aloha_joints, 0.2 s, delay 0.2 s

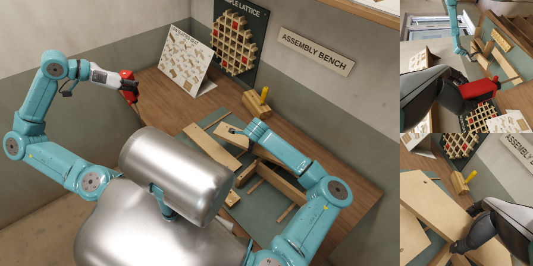R joints 90 24 -79 99 50 -89 75, 556 -70 180, 0 0 -100, 100 -5 0, 73, tips 15 1 125, 24 89 126, 6 89 125. L joints 119 96 -61 114 124 -76 -73, 380 383 451, 79 5 -62, -7 100 0, 36, tips 16 -21 124, 24 -72 126, 6 -71 125. Torso joints 314. Base. Camera -76 -153 959, 56 31 -77, 48 -88 0
[2.075, 1.667, -1.066, 1.997, 2.171, -1.329, -1.268, 0.37, 0.016, -0.021, 0.124, 0.024, -0.072, 0.126, 0.006, -0.071, 0.125, 1.577, 0.419, -1.386, 1.733, 0.864, -1.561, 1.301, 0.76, 0.015, 0.001, 0.125, 0.024, 0.089, 0.126, 0.006, 0.089, 0.125, 0.314, 0.000, 0.000, 0.000]

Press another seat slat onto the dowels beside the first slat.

[2.076, 1.669, -1.065, 1.997, 2.173, -1.331, -1.268, 0.21, 0.020, -0.057, 0.111, 0.021, -0.052, 0.120, 0.006, -0.053, 0.118, 1.579, 0.417, -1.385, 1.733, 0.866, -1.564, 1.301, 0.61, 0.017, 0.040, 0.121, 0.023, 0.068, 0.125, 0.006, 0.069, 0.121, 0.315, -0.012, -0.024, -0.199]
